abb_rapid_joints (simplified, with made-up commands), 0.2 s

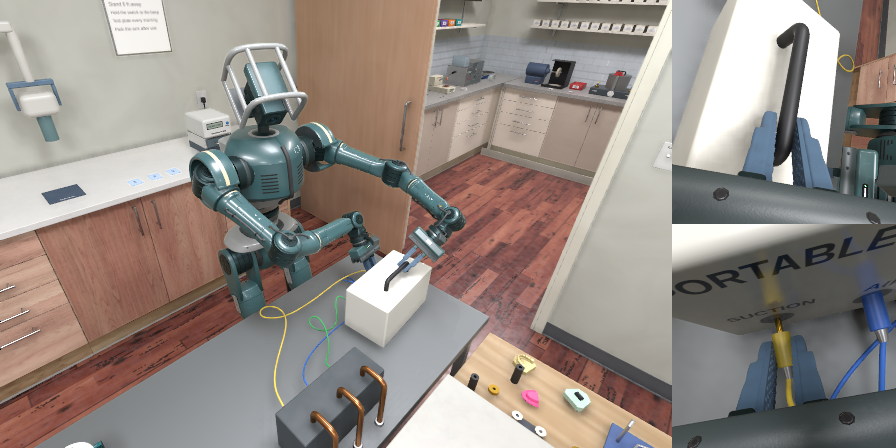R joints 63 -8 -96 83 -148 86 92, 427 141 59, 52 4 -85, 7 -100 0, 14. L joints 79 24 -82 46 -52 89 -57, 556 110 185, -31 -67 -67, -88 -7 47, 15. Torso joints 484. Base. Camera 1022 -708 899, -58 62 -53, 72 69 2
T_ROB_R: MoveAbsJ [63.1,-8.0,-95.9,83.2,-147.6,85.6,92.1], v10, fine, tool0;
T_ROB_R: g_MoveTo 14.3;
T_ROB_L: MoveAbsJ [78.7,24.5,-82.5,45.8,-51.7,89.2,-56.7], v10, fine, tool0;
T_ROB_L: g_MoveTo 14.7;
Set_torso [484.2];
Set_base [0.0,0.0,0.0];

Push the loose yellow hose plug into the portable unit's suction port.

T_ROB_R: MoveAbsJ [63.6,-8.1,-95.9,81.6,-147.8,84.5,91.1], v50, fine, tool0;
T_ROB_R: g_MoveTo 0.0;
T_ROB_L: MoveAbsJ [77.6,24.8,-82.8,46.6,-51.9,88.4,-56.3], v50, fine, tool0;
T_ROB_L: g_MoveTo 0.0;
